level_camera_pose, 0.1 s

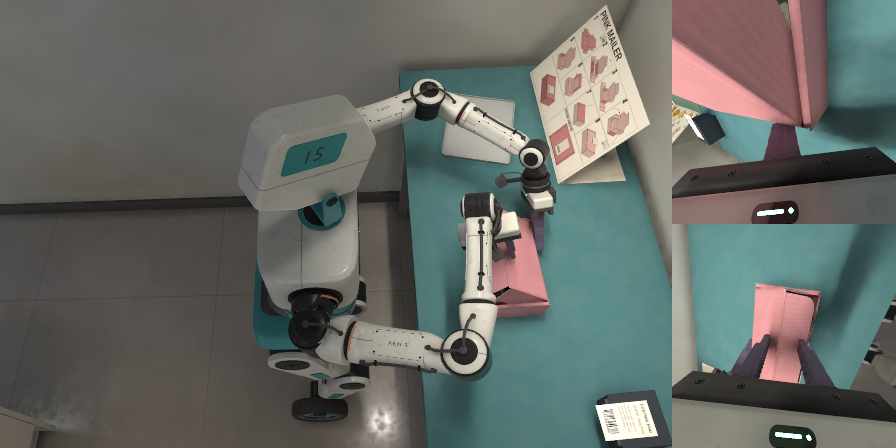R 322 1285 595, 33 94 2, -94 33 -5, 51. L 460 1407 679, 15 81 -56, -1 57 82, 0. Base. Camera 2329, -5 88 47, 100 5 0
R580821399533594502406533495051 L615852420515581444499557582000 B500500500

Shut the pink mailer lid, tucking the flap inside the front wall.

R581823399542590502410543495049
